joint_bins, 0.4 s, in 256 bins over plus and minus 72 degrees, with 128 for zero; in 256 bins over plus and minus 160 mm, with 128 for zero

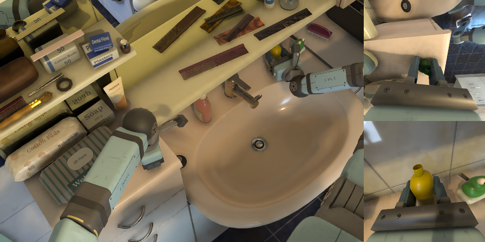R joints 6 94 -52 94 -43 -51 -30, 484 -805 56, 85 -53 -8, -53 -85 0, 40. L joints 121 -6 -107 79 -55 78 132, 516 -157 313, 0 0 -100, -82 57 0, 24. Torso joints 272. Camera 112 154 1322, 34 -38 -86, -83 -55 -8

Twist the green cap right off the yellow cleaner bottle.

128 128 128 128 128 128 128 187 128 128 128 128 128 128 128 140 128
